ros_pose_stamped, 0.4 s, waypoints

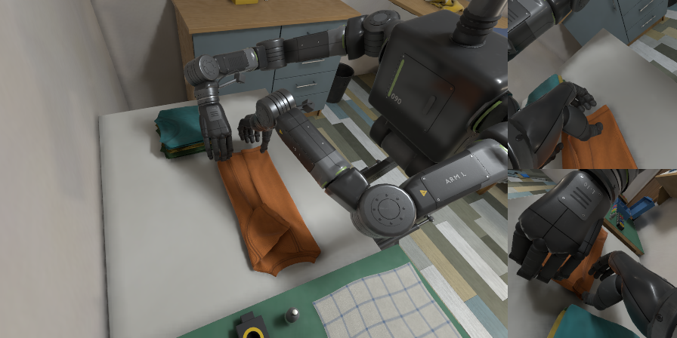R 556 -159 806, 0 11 -99, 1 99 11, 36, tips 15 21 124, 21 72 125, 4 72 125, -12 74 122, -28 75 110. L 442 -155 802, 0 7 -100, 1 100 7, 36, tips 15 -21 124, 21 -72 126, 4 -72 125, -13 -73 122, -28 -75 109. Base. Camera 714 350 1364, -30 -57 -77, -92 38 7
right_pose: {position: {x: 0.5561, y: -0.1585, z: 0.8060}, orientation: {x: -0.004, y: -0.999, z: -0.054, w: 0.001}}
right_gripper: {position: 0.0364}
right_thumb: {thumb_x: 0.0150, thumb_y: 0.0210, thumb_z: 0.1241}
right_index: {index_x: 0.0211, index_y: 0.0724, index_z: 0.1254}
right_middle: {middle_x: 0.0041, middle_y: 0.0723, middle_z: 0.1251}
right_ring: {ring_x: -0.0125, ring_y: 0.0736, ring_z: 0.1218}
right_little: {little_x: -0.0278, little_y: 0.0751, little_z: 0.1095}
left_pose: {position: {x: 0.4424, y: -0.1548, z: 0.8016}, orientation: {x: -0.003, y: -0.999, z: -0.036, w: 0.001}}
left_gripper: {position: 0.0361}
left_thumb: {thumb_x: 0.0151, thumb_y: -0.0211, thumb_z: 0.1242}
left_index: {index_x: 0.0208, index_y: -0.0720, index_z: 0.1255}
left_middle: {middle_x: 0.0041, middle_y: -0.0724, middle_z: 0.1254}
left_ring: {ring_x: -0.0127, ring_y: -0.0734, ring_z: 0.1216}
left_little: {little_x: -0.0278, little_y: -0.0754, little_z: 0.1093}
base: {forward: 0.0000, left: 0.0000, turn_left: 0.000}

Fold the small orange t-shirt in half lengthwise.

right_pose: {position: {x: 0.5577, y: -0.1587, z: 0.7800}, orientation: {x: -0.004, y: -0.999, z: -0.053, w: -0.001}}
right_gripper: {position: 0.0367}
right_thumb: {thumb_x: 0.0151, thumb_y: 0.0208, thumb_z: 0.1241}
right_index: {index_x: 0.0211, index_y: 0.0725, index_z: 0.1254}
right_middle: {middle_x: 0.0041, middle_y: 0.0720, middle_z: 0.1251}
right_ring: {ring_x: -0.0125, ring_y: 0.0743, ring_z: 0.1218}
right_little: {little_x: -0.0277, little_y: 0.0750, little_z: 0.1095}
left_pose: {position: {x: 0.4417, y: -0.1537, z: 0.7808}, orientation: {x: -0.003, y: -0.999, z: -0.036, w: 0.001}}
left_gripper: {position: 0.0365}
left_thumb: {thumb_x: 0.0152, thumb_y: -0.0206, thumb_z: 0.1242}
left_middle: {middle_x: 0.0040, middle_y: -0.0722, middle_z: 0.1254}
left_ring: {ring_x: -0.0127, ring_y: -0.0733, ring_z: 0.1217}
left_little: {little_x: -0.0277, little_y: -0.0757, little_z: 0.1093}
base: {forward: -0.0001, left: -0.0002, turn_left: 0.000}
